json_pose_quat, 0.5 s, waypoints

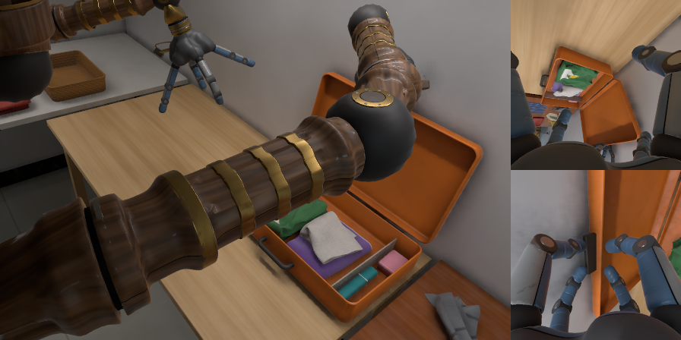R 911 286 401, 62 22 -75, -74 48 -46, 51, tips 0 -35 179, 35 0 179, 0 35 179, -35 0 179. L 498 569 317, 38 -18 -91, -5 98 -22, 150, tips 0 85 179, 146 0 158, 0 -85 179, -146 0 157. Base. Camera 248 -458 850, 30 73 -61, 94 -32 8
{"right": {"position": [0.911, 0.286, 0.401], "rotation": [0.342, -0.504, 0.790, -0.076], "gripper": 0.051, "thumb": [0.000, -0.035, 0.179], "index": [0.035, 0.000, 0.179], "middle": [0.000, 0.035, 0.179], "ring": [-0.035, 0.000, 0.179]}, "left": {"position": [0.498, 0.569, 0.317], "rotation": [0.192, -0.045, 0.975, -0.102], "gripper": 0.150, "thumb": [0.000, 0.085, 0.179], "index": [0.146, 0.000, 0.158], "middle": [0.000, -0.085, 0.179], "ring": [-0.146, 0.000, 0.157]}, "base": [0.000, 0.000, 0.000]}

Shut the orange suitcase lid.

{"right": {"position": [0.901, 0.283, 0.400], "rotation": [0.347, -0.503, 0.788, -0.077], "thumb": [0.000, -0.035, 0.180], "index": [0.036, 0.000, 0.179], "middle": [0.000, 0.036, 0.179]}, "left": {"position": [0.499, 0.569, 0.317], "ring": [-0.145, 0.000, 0.157]}}
